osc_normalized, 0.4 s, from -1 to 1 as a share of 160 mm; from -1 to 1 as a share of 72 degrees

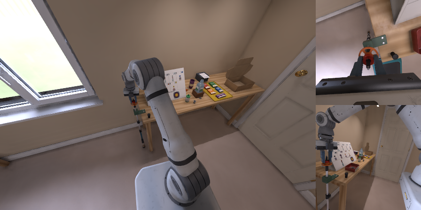R 658 179 157, 0 1 -100, -14 -99 -1, 27. Camera 2 131 749, 68 -16 -71, -23 -97 0

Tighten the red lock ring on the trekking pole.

[-0.006, -0.001, -0.002, 0.001, 0.000, -0.390, 1.00]
